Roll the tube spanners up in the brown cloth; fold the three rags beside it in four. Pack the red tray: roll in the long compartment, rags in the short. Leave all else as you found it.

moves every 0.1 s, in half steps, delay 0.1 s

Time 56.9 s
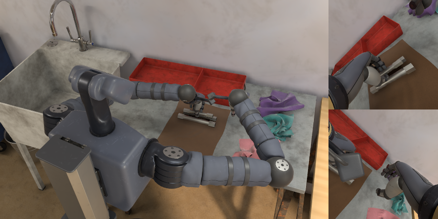C544 R560754517504599516524483596045t515517624i521577626m504577625r487577621l472579610e575722409 L524775535500600500458500409016t515468624i521437625m504437625r488439622l472439610e435734531

L500510500500506500500
L500510500500506498500
hold
L500498500500500500500
L500500500500498500500
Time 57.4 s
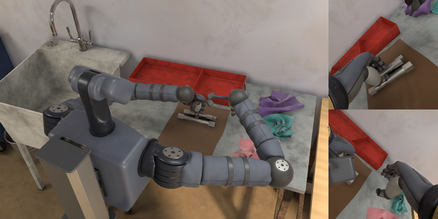C544 R560754517504599517524483596045t515517624i521577626m504577625r487577621l472579610e575722409 L524777535500600500454500411016t515468624i521437625m504437625r488439622l472439610e433735531

hold
L498500500
hold
hold
hold
hold
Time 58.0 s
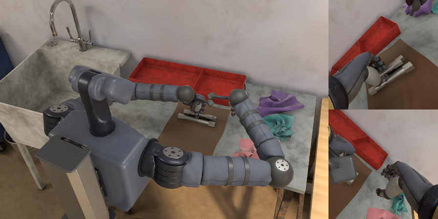C544 R560754517504599517524483596045t515517624i521577626m504577625r487577621l472579610e575722409 L524777535500600500455500411016t514468624i521437625m504437625r488439622l472439610e433735531

Lt499486495i500507498r500502499
Lt500494498i500503499m500502499r500501500
Lt500501500i500499500m500499500r500499500
Lt500502500i500498500m500498500r500498500l500498500
Lt500502500i500497500m500497500r500497500l500497500
Li500499500l500497500
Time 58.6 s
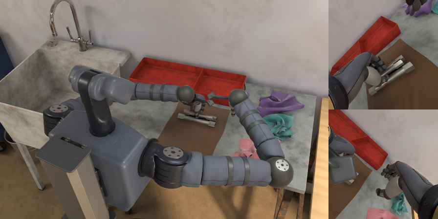C544 R560754517504599517524483596045t515517624i521577626m504577625r487577621l472579610e575722409 L524777535500600500455500411018t515469624i521436625m504436625r487438622l472439610e433735531

Lt500502500
hold
hold
L498482500t500503500i500499500m500499500r500499500l500498500
L494464501t500505500i500497500m500497500r500496500l500495500
L491460504t500504501i500496501r500494500l500492500
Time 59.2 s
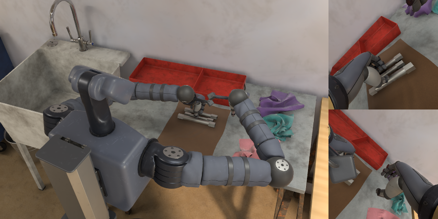C544 R560754517504599516524483596045t515517624i521577626m504577625r487577621l472579610e575722409 L524774535501600500455500411024t514473624i521435625m504433625r487435622l472435610e433733532

L489466507t500504501i500495501m500496500r500494499l500492500
L486472510502500501500i500497500
L479480515504500499500t501503500i500496500m500497500r500497500l500496500
L470484522503500497500r500498500
L466486529505500497500t500503500i500497500m500497500r500497500l500497500
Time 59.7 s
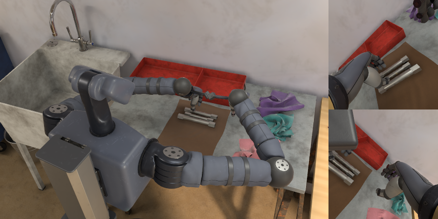C544 R560754517504599517524483596045t515517624i521577626m504577625r487577621l472579610e575722409 L519767538501600502455502411035t515478624i521428625m504428625r487428622l472425610e428731535

L461488534509502496500i500498500
L456492538509502496500t500503500i500497500m500497500r500497500l500497499e446492521
L452494540509502496500
L453494542511502495500t500503500i500498500m500498500r500498500l500498500
L454498540511502495500
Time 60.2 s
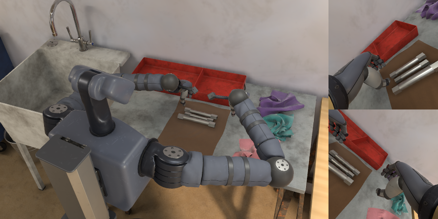C544 R560754517504599517524483596045t515517624i521577626m504577625r487577621l472579610e575722409 L508764549505599510454511412042t515482624i521424626m504424625r487424621l472422609e413730541

L459500537509502496500i500499500
L478500520
L493500506
hold
hold
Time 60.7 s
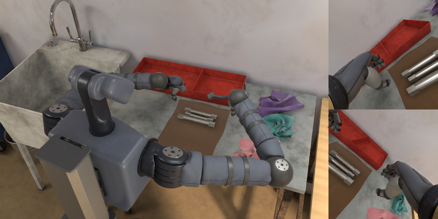C544 R560754517504599516524483596045t515517624i521577626m504577625r487577621l472579610e575722409 L501764555508599515453517413045t515483624i521423626m504424625r487423621l472421609e406731542

hold
Lt500503501i499495501m500504498r500501500
Lt500512501i498486501m501518488r501512496l501507499
Lt500521500i496479500m502530469r502533476l504524491
Lt500524498i495480498m502527460r502535456l507539471
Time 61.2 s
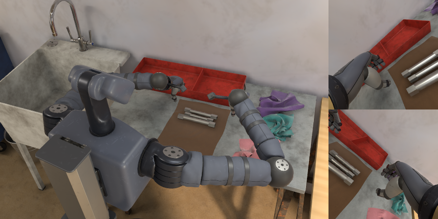C544 R560754517504599517524483596045t515517624i521577626m504577625r487577621l472579610e575722409 L501764555508599515453517413050t515490625i520414627m504436618r488431619l473425609e406731542

Lt500518498i496485497m502514466r503521453l505531456
Lm501502482r501505470
Lm500501491
Lm500500495r500499496
Lr500500498l501500498
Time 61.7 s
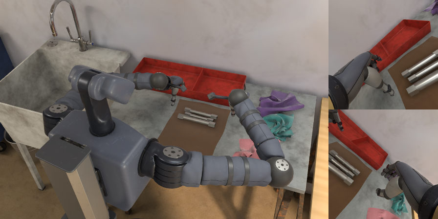C544 R560754517504599517524483596045t515517624i521577626m504577625r487577621l472579610e575722409 L501764555508599515453517413071t515512623i515395624m506456576r490460568l478462564e406731542

Rt500497501i499505501m500495498r500499500 Ll501500498
Rt500488501i498514501m500480487r501488496l501494499
Rt500479500i496521500m501472471r502467476l504476491 Ll500500498
Rt500477498i495520498m502473458r502465456l507461471
Rt500482498i496515497m502487464r503479453l505469456
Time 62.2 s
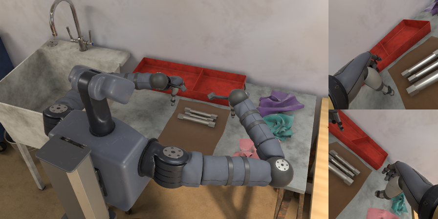C544 R560754517504599517524483596057t515502625i518594627m505552604r488552607l475562605e575722409 L501764555508599515453517413072t515512623i515395624m506456574r490460566l479462561e406731542

Rm501496483r501495470l502486462 Ll500499499
Rm500499494l500498482
Rm500500497r500501496l501500496
Rr500500498l500501497
R499502502t500501500i500499500l500501497 Lt500499501i500501501
